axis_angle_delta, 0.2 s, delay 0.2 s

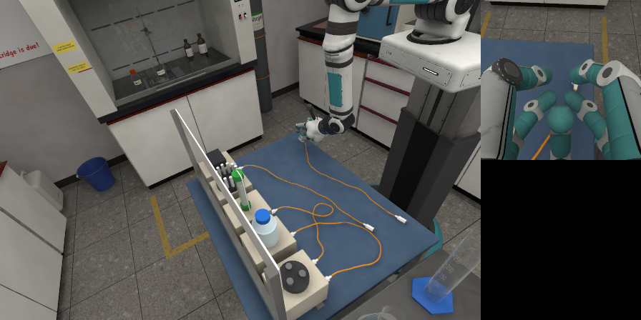R 445 -136 79, 27 -73 -63, -71 30 -64, 25, tips 0 -28 146, 27 -9 147, 7 9 146, 12 -17 93, -12 -4 146. Base. Camera 799 718 775, -4 -75 -66, -96 20 -18

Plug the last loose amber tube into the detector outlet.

position: -1.9 -0.4 -3.6; rotation: -0.34 0.06 -0.94 6.9; gripper: 2.5; thumb: 0.0 0.0 0.0; index: 0.0 0.0 0.0; middle: 0.0 0.0 0.0; ring: 0.0 0.0 0.0; little: 0.0 0.0 0.0
base: 0.0 0.0 0.0
